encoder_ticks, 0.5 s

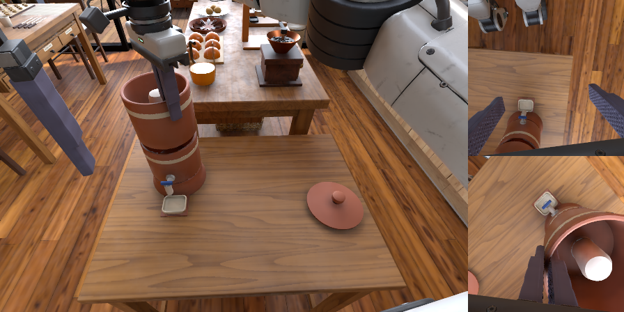R joints 108 -6 -107 39 116 -94 109, 570 0 294, -2 -1 -100, 91 41 -3, 7. L joints 130 43 -98 111 124 -98 68, 361 170 391, 0 0 -100, 0 100 0, 128. Torso joints 359. Base. Head -15 47. Camera 148 -21 588, 66 -18 -73, -26 -97 0
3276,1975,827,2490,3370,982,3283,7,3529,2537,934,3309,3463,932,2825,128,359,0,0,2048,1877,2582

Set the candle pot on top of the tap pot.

3287,2021,830,2590,3350,1047,3330,0,3531,2538,935,3312,3464,932,2827,128,360,0,0,2048,1877,2581
